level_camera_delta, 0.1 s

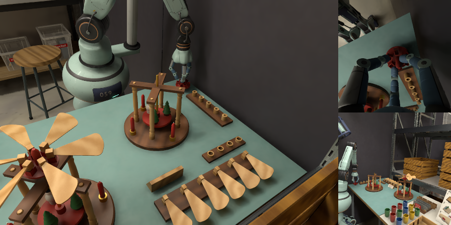R 80 571 996, 1 100 1, 94 -1 -34, 26, tips 0 -21 146, 18 11 146, -18 11 146. Base. Camera 1432, 2 62 78, 100 -4 0

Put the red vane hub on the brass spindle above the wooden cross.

R508500496500500500499t500499499i500500500m499500500 B500500500
